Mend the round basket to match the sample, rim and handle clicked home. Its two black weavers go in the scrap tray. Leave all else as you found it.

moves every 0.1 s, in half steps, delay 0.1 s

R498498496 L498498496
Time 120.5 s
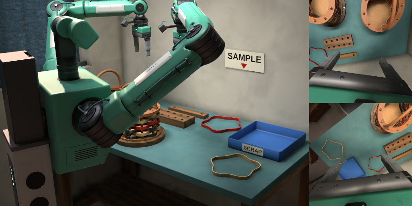C518 R525600655500600500455500589110e532561563 L482609757500600500455499589110e389557750

B499495498
B498483493
B496468487
B494455482
B492448479
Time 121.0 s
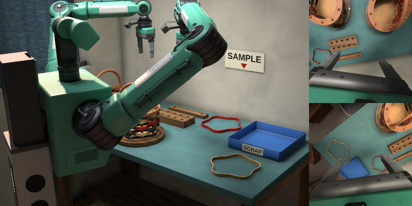C518 R531600640500600500458500591110e534561547 L491609743500600500458500591110e398556739

B492447479
B493453482
B495465486
B497481491
hold
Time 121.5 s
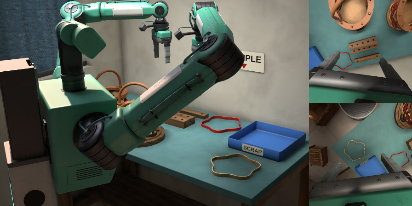C518 R539600610500600501463499593110e537561519 L506608715500600501463499593110e412557719

hold
hold
hold
hold
hold
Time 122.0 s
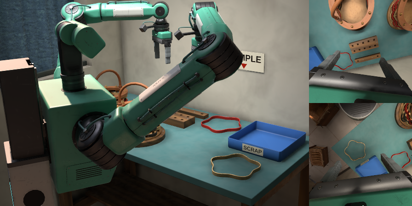C518 R539600612500600500463500593110e537561520 L505609717500600500463500593110e412557719

hold
hold
hold
hold
L498496496
R498500496 L498494496
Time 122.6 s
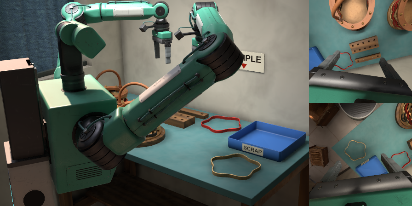C518 R539600612500600500463500593110e537561519 L505609717500600500463500593110e412557719

Re504496500 L498488496e506490500
Re506492500 L498484496e506484500
Re506488500 L498480496e504480500
Re508488499 L499476498e504478500
Re509486501 L499470498e506472500
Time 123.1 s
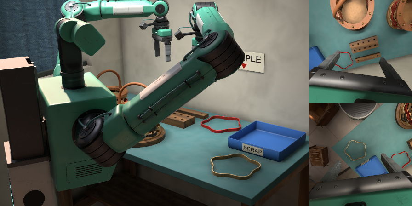C518 R539600612500600500463500593110e537559519 L505606717500600500463500593110e412554719

Re511484500 L498468496e506470500
Re511480500 L498466496e504466500
R498500496e511478500 L498462496e504462500
Re511476500 L497460499e504460500
Re511476500 L499456498e506460500
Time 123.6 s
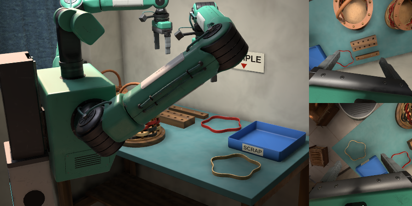C518 R539600612500600500463500593110e540554518 L505597717500600500463500593110e412545719

Re512478502 L498454496e506460500
Re512478502 L498454496e506458500
Re512476502 L498454496e506456500
Re512476502 L498454496e506456500
Re512476502 L498454496e506456500
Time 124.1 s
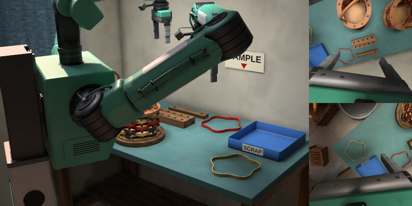C518 R539600612500600500463500593110e542547518 L505585717500600500463500593110e412534719

Re510476502 L498454496e506458500
Re510476502 L497456497e506458500
Re510476504 L497458497e506458500
R497498497e510476504 L498460496e507458501
Re510476504 L499462498e507460501
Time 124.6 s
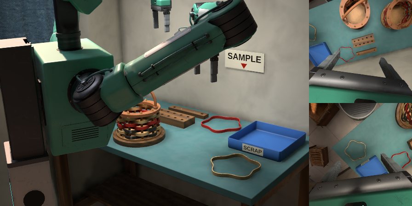C518 R539600612500600500463500593110e545540518 L505574717500600500463500593110e412523719

Re509480505 L499466498e507464501
Re508484503 L498470496e506470500
Re506488504 L498474496e506476500
R498496496e505490502 L498478496e506480500
Re505492502 L498482496e506484500
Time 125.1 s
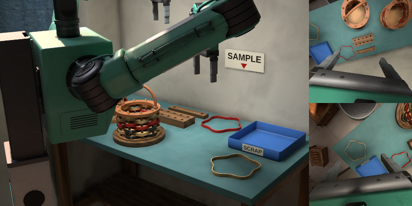C518 R539600612500600500463500593110e547534519 L505566717500600500463500593110e412514719

L497486497e506488500
L497490499
hold
hold
hold
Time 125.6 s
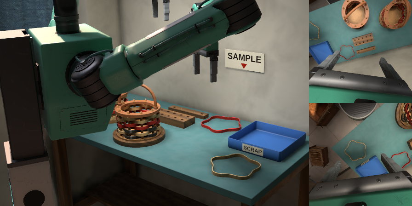C518 R539600612500600500463500593110e547532519 L505563717500600500463500593110e412511719

hold
L497496497
L493496503499498498500
L489494509499496498500
L484490513498494496500
L481490517498492496500e481502501
L476490521498490494500e475502502
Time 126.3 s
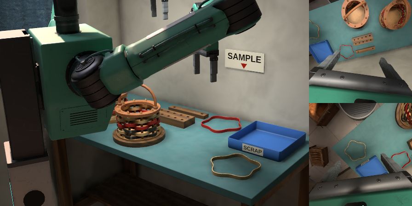C518 R539600612500600500463500593110e547532519 L503562719501600499461501592110e409512720

L473488524497488493500e469506504
L468488528497488493500e466512506
L465490530495486493500e462516507
L462490533494486492500e458520509
L460492534494484490500e456524508
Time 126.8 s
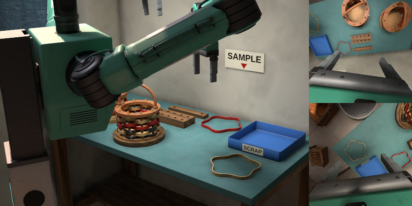C518 R539600612500600500463500593110e547532519 L496560727508600496451507587110e399515721

L457496533492484490500e454528508
L457500533489484489500e452532509
L457502533488484488500e453538511
L457508531486484488500e453544513
L460512528486486488500e458548513
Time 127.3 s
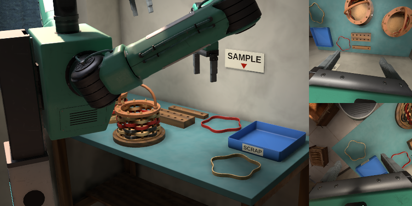C518 R539600612500600500463500593110e547532519 L485560737520597489440520578110e384524724

L464516524485486489500e460554514
L469522519485486489500e466560516
L476526516482488488500e470564517
L483528511482492488500e476566516
L491530504480494489500e486570519
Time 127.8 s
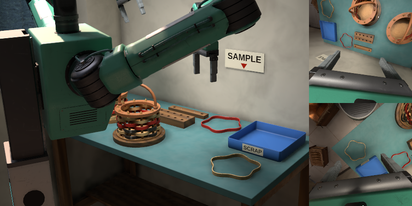C518 R539600612500600500463500593110e547533519 L476567745534591476434541563110e371545729

L499532498480494489500e492568518
L510532492480498489500e502572521
L518530486480500489500e514574522
L528528478480502489500e523574523
L535524470481504491500e534572525
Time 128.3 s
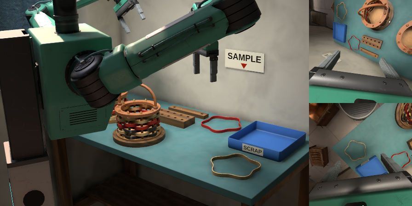C518 R539600612500600500463500593110e547533519 L477575744544582463438557553110e371560733

L545518462484508492500e543566525
L551514457484510492500
Re502502504 L556510453486510493500e561556522
L558508448488512496500e568548522
L563504443491512499500e576536520
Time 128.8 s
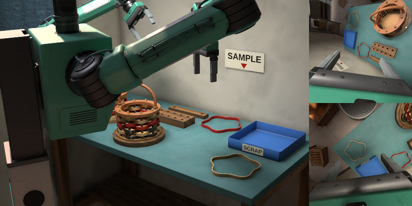C518 R539600612500600500463500593110e547533519 L490581735546571447446570546110e382576739

L566508444493512503500e581524518
L566508446494510507500e584514515
L567512448498508512500e592504512
L566516451502506516500e592496507
L565516453506506519500e590486504
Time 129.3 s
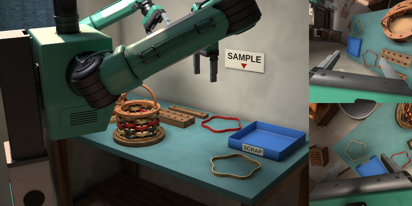C518 R539600612500600500463500593110e547533519 L509584721537569438447570547110e403582743

L561516455509504522500e589474500
L557512459513500521500e585468497
Re502498504 L553508461517500521500e580460490
L546506466521500519500e579456487
L542500470522498517500e571450483
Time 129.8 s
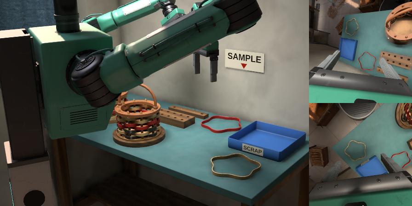C518 R539600612500600500463500593110e547532519 L526588710520581444436554555110e426574742

L538496476524496516500e563446480
L534492482524494516500e558444478
L531488485525494513500e555442475
L526486489526492511500e546442474
L520484496525492509500e539448475
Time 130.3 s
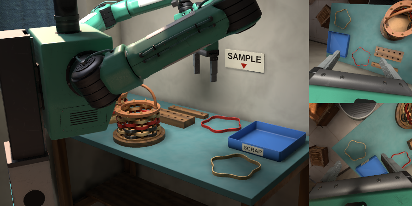C518 R539600612500600500463500593110e547532519 L536588705508593464427530562110e442559737

L517480499523492508500e532446474
L513480501522492506500e528448473
L512478502522492506500e526456474
L510478504519492505500e527464476
L507480506519492503500e519466479
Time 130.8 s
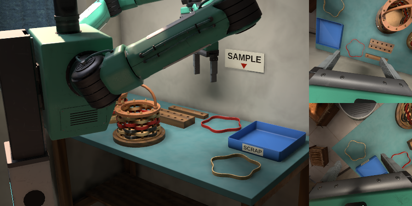C518 R539600612500600500463500593110e547532519 L541583706502599485421511560110e450545731

L504482505516494502500e514470481
L502482504512494502500e515476483
L501486502509496501500e512482486
L501490502507498501500e510484487
L500494500504498500500e510492492
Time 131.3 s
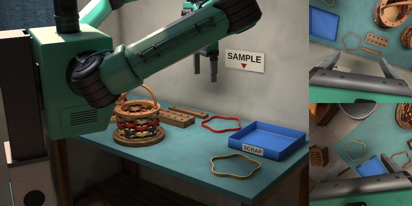C518 R539600611500600500463500593110e547532519 L543579707500600498417501556110e452538726

hold
hold
hold
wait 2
L498496494
hold
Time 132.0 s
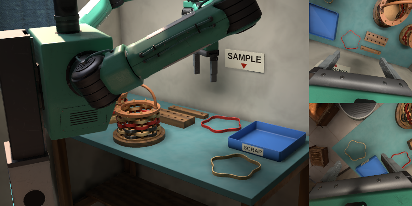C518 R539600612500600500463500593110e547532519 L543578708500600500417500556110e452536726

L496496495
hold
hold
hold
B500500505
B500500516
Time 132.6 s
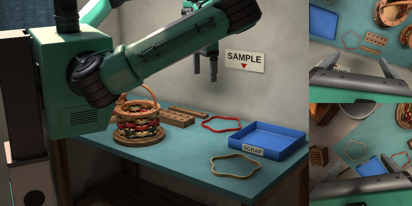C518 R539600612500600500463500593110e547532519 L542578707500600500417500556110e452536726

B500500531
L496498502 B500501544
R496498502 B500501554
B500501563
B501501570
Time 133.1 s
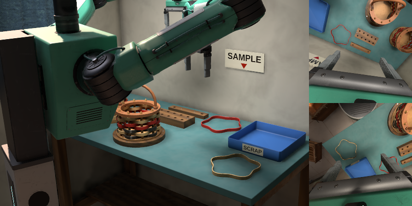C518 R532600630500600500450500586110e553532536 L522578725500600500409500542110e433536729

B501501573
B500501575
B500501573
B500501569
B500501562
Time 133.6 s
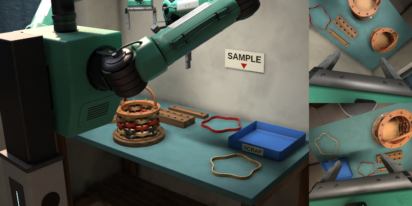C518 R514600659500600500428500570110e560532575 L478578748500600500401500516110e392536728

B500501553
B500500540
B500500527
B500500514
hold
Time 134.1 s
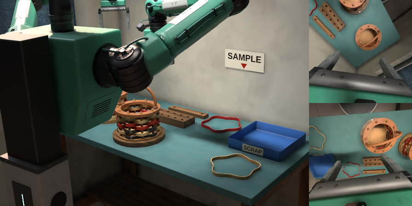C518 R500600673500600500418500557110e558532600 L450578755500600500400500501110e366536721

hold
hold
hold
R507510497493514503500
R516522498485528506500
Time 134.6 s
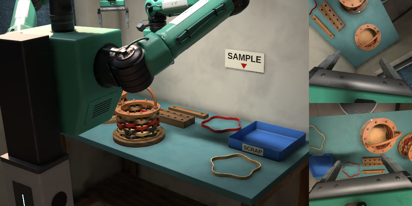C518 R500600673500600500419500558110e558532601 L450578755500600500400500500110e365536721

R521526498482532508500
R521526498482532508500
R519526499483532505500
R517524499483532505460
R516524498483532507460e501518513
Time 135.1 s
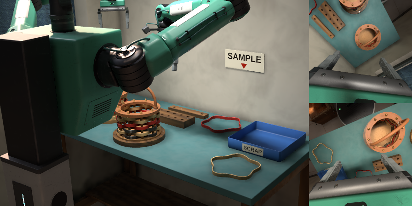C518 R506608674490598483442508581100e559538604 L450578755500600500400500500110e365536721

R518524497482534508460
R519524499482534508462
R518524501483532507500
R517524499483532507500
R517524499483532507500
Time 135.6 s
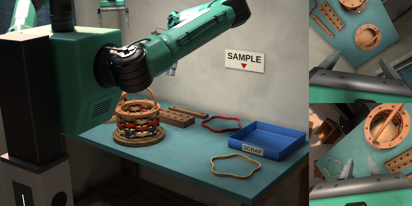C518 R511615674476593472468520593040e561544606 L450578756500600500400500500110e365536721

R517524499481532506500
R518524501481532506500e502522510
R516524502483534507500e503522507
R516524502483534507500
R518524501483532507500
